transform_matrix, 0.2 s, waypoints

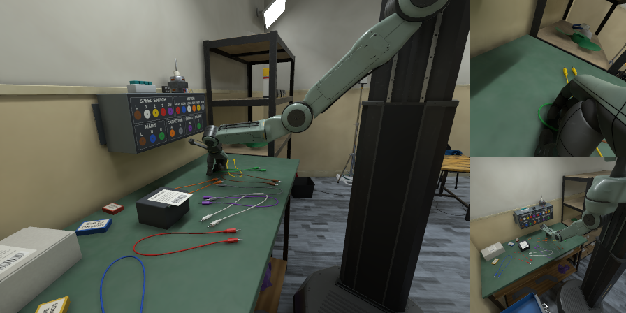R 233 -679 797, 9 -22 -97, -93 -37 0, 10, tips 22 35 129, 23 77 131, 8 53 89, -14 48 79. Base. Camera 868 90 1173, -69 -67 -28, -69 73 -3
matrix: 0.359 -0.929 0.092 0.233 -0.902 -0.371 -0.222 -0.679 0.240 -0.003 -0.971 0.797; gripper: 0.010; thumb: 0.022 0.035 0.129; index: 0.023 0.077 0.131; middle: 0.008 0.053 0.089; ring: -0.014 0.048 0.079
base: 0.000 0.000 0.000

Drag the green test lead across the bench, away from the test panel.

matrix: 0.359 -0.929 0.091 0.233 -0.902 -0.371 -0.221 -0.679 0.239 -0.003 -0.971 0.796; gripper: 0.005; thumb: 0.022 0.039 0.129; index: 0.023 0.072 0.131; ring: -0.014 0.049 0.079
